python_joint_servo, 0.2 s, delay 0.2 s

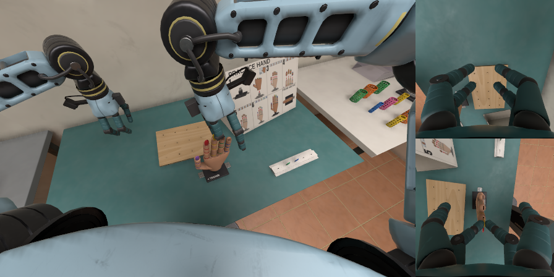R joints 121 10 -94 102 -61 100 59, 341 -4 283, 3 -25 -97, -86 -49 10, 112, tips 19 -66 131, 19 66 131, -19 7 131, -19 -8 131. L joints 117 80 -109 122 -82 94 59, 389 323 199, 0 0 -100, 95 31 0, 33, tips 19 24 131, 19 -25 131, -19 -24 131, -19 24 131. Torso joints 658. Base. Camera 124 10 566, 55 6 -83, 10 -99 0
right.servo_j([2.116, 0.175, -1.642, 1.783, -1.071, 1.740, 1.037])
right.gripper.move(0.112)
right.move_thumb(0.019, -0.066, 0.131)
right.move_index(0.019, 0.066, 0.131)
right.move_middle(-0.019, 0.007, 0.131)
right.move_ring(-0.019, -0.008, 0.131)
left.servo_j([2.049, 1.390, -1.900, 2.121, -1.425, 1.649, 1.035])
left.gripper.move(0.033)
left.move_thumb(0.019, 0.024, 0.131)
left.move_index(0.019, -0.025, 0.131)
left.move_middle(-0.019, -0.024, 0.131)
left.move_ring(-0.019, 0.024, 0.131)
torso.move(0.658)
base.move(0.000, 0.000, 0.000)

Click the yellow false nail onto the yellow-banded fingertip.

right.servo_j([2.108, 0.176, -1.651, 1.794, -1.083, 1.726, 1.043])
right.move_thumb(0.019, -0.065, 0.131)
right.move_middle(-0.019, -0.006, 0.125)
right.move_ring(-0.019, 0.004, 0.125)
left.move_ring(-0.019, 0.025, 0.131)
